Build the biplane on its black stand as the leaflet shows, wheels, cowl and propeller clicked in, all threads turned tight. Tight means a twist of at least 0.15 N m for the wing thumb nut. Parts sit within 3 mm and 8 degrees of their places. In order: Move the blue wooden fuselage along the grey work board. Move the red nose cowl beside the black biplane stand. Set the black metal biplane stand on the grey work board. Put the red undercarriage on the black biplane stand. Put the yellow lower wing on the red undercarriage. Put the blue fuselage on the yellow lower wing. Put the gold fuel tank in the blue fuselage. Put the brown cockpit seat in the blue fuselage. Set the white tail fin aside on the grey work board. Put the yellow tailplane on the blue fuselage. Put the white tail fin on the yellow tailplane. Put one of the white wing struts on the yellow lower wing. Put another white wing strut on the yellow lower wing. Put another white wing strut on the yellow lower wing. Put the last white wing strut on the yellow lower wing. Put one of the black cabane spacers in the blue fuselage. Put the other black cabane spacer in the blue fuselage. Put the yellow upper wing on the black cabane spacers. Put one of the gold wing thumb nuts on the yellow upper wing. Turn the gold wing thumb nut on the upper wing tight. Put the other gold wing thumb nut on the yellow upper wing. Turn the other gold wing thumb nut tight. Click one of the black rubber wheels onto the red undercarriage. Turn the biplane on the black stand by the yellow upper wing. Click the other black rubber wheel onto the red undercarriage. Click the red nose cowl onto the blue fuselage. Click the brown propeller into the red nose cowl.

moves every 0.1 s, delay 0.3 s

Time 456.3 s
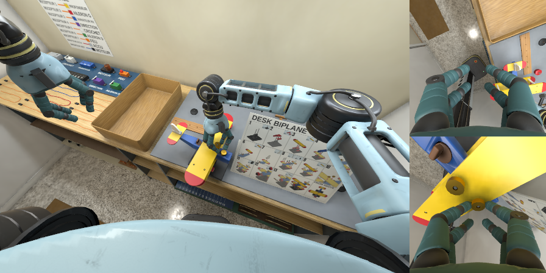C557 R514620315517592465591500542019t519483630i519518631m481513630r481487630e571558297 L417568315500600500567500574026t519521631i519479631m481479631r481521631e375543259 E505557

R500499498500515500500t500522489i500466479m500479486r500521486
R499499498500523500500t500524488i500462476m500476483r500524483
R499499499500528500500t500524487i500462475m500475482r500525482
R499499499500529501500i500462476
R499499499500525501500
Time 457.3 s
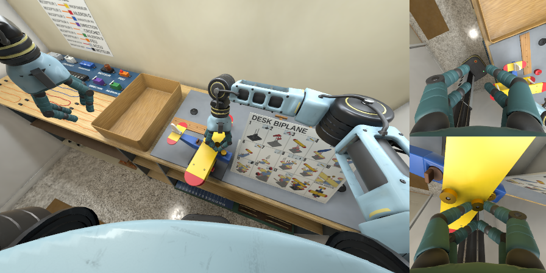C557 R512620315498592461600500494015t518484629i519516630m481505626r481495626e578560295 L417568315500600500567500574026t519521631i519479631m481479631r481521631e375543259 E505557

R501499499500505500500
R500499499500510500500
R500499499501515500500
R500499499501518500500
R500499499500518500500
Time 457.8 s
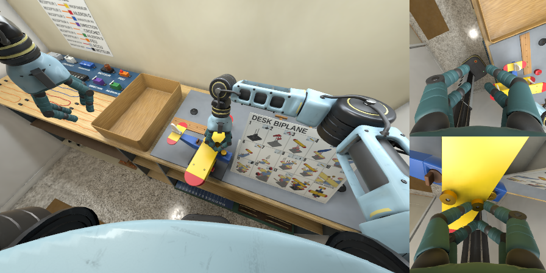C557 R512620315495592461599500487015t518484629i519516630m481505626r481495626e579560295 L417568315500600500567500574026t519521631i519479631m481479631r481521631e375543259 E505557

R500499499500515500500
hold
R501499499500505501500
hold
hold
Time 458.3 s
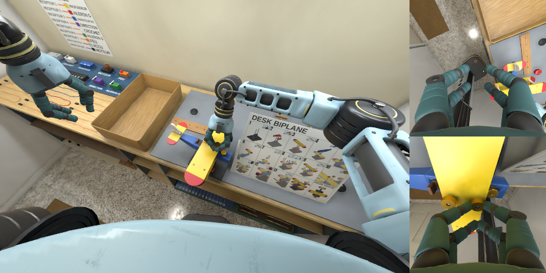C557 R511620315487592463594500466015t518484630i519516630m481505626r481495626e582561293 L417568315500600500567500574026t519521631i519479631m481479631r481521631e375543259 E505557

hold
Rt501513494i500479490m500487492r500514492
Rt501500500i500499500m500499500r500499500
Rt500498500i500502500m500502500r500498500
Rt500497500i500504500m500504500r500496500
hold
Rt500498500i500502500
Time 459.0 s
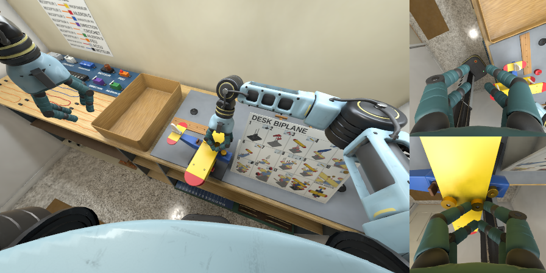C557 R511620315486592463594500465018t518482630i519517630m481506627r481493627e583561293 L417568315500600500567500574026t519521631i519479631m481479631r481521631e375543259 E505557

Rt500499500m500506501r500494501
Rt500499501i500502501m500509503r500491503
Rt501499501m500510504r500490504
Rt501499501m500508503r500492503
Rt501499500i500501500m500506502r500495502
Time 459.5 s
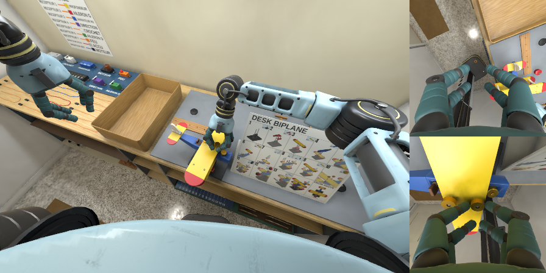C557 R511620315486592463593500464024t518480630i519520630m481512627r481488627e583561293 L417568315500600500567500574026t519521631i519479631m481479631r481521631e375543259 E505557

Rt500499500i500501500r500497501
Rr500498501
hold
R501492498
R501479498r500499500
R501470498
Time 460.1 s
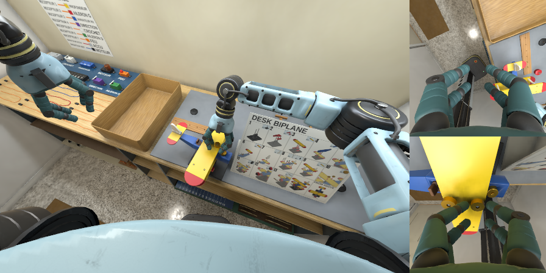C557 R511620315486592463593500464028t519478631i519522631m481522631r481479631e583561293 L417568315500600500567500574026t519521631i519479631m481479631r481521631e375543259 E505557

R501470499
R501478499
R501487499
hold
hold
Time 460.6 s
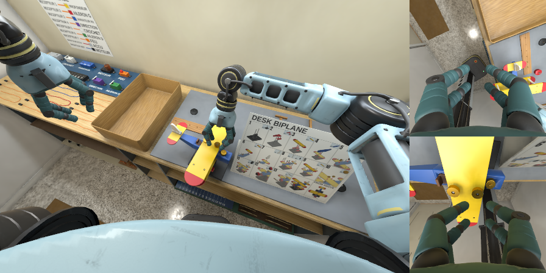C557 R511610315486592464593500464028t519478631i519522631m481522631r481477631e584556294 L417568315500600500567500574026t519521631i519479631m481479631r481521631e375543259 E505557

hold
Rm500501500
Rt500493502i500507502m500507502r500494502
Rt500479504i500521504m500521504r500480504
Rt500466502i500534502m500534502r500466502
Rt500466498i500536498m500536498r500463498
Rt500476496i500526496m500526496
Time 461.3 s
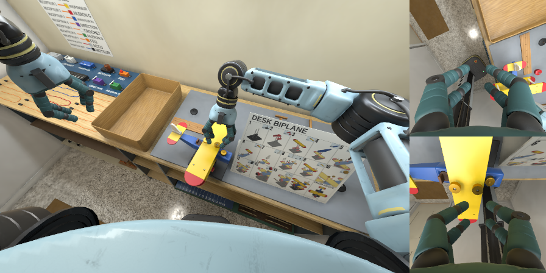C557 R511608315486592463593500464035t519474632i519525632m481526632r481475632e584556294 L417568315500600500567500574026t519521631i519479631m481479631r481521631e375543259 E505557

hold
Rr500494498
hold
B499499501
Ri500501500m500501500 B494495507
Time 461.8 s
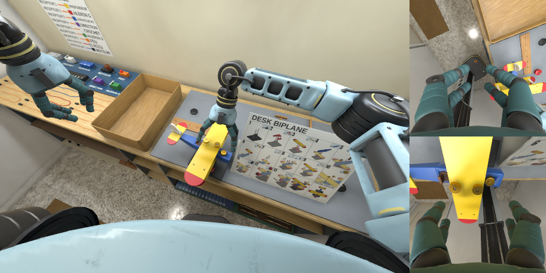C557 R511609315486592463593500464112t519435631i519564631m481564631r481436632e584556294 L417568315500600500567500574026t519521631i519479631m481479631r481521631e375543259 E505557

B485486517
R502499496501500500500 B474475529
B465467539
B460461545
B458459547
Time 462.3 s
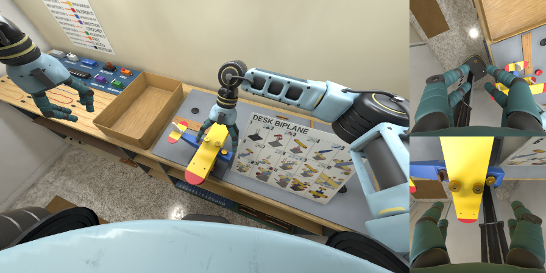C558 R512609314486592463593500464112t519434631i519566631m481566631r481434631e586556290 L418569314500600499567500574026t519521631i519479631m481479631r481521631e378543252 E505557

B460461546
B465466540
B473473532
B482483521
B492493509
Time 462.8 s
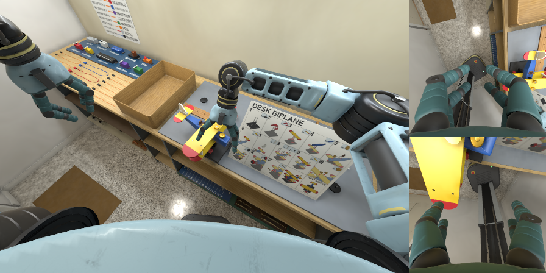C557 R511608316486592464593501464112t519434631i519566631m481566631r481434631e583556295 L417568316500600500567500574026t519521631i519479631m481479631r481521631e376543257 E505557

hold
hold
hold
hold
hold
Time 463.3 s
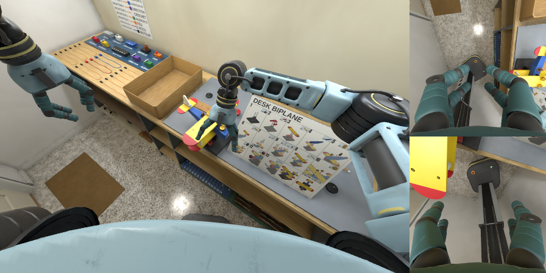C557 R511609315486592464593500464112t519434631i519566631m481566631r481434631e583556294 L417568316500600500567500574026t519521631i519479631m481479631r481521631e375543260 E505557

hold
hold
hold
hold
hold
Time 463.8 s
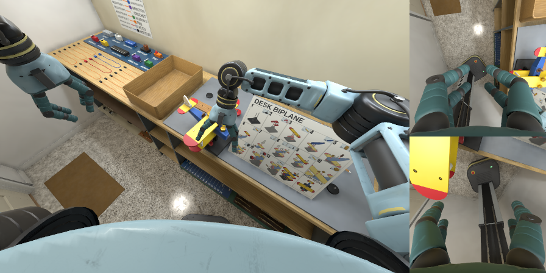C557 R511608315486592464593500464112t519434631i519566631m481566631r481434631e584556294 L417568315500600500567500574026t519521631i519479631m481479631r481521631e375543259 E505557

hold
hold
R515499495500502499500t500512500i500488500m500487500r500512500
R530498492500505498500
R550497487501508496500t500512500i500489500m500488500r500511500
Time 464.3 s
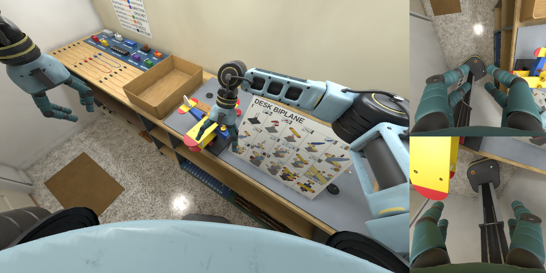C557 R511609315486592464593500464112t519434631i519566631m481566631r481434631e584556294 L417568315500600500567500574026t519521631i519479631m481479631r481521631e375543259 E505557

R566496483501511495500t500511500i500489500m500489500r500510500
R576496480501512494500t500512496i500489499m500489497r500511499
R579495479501513494500t500512491i500489495m500489493r500510496
R578495479501513494500t500516483i500489488m500486486r500511489
R578495479500513494500t500514484i500483482m500484483r500517482
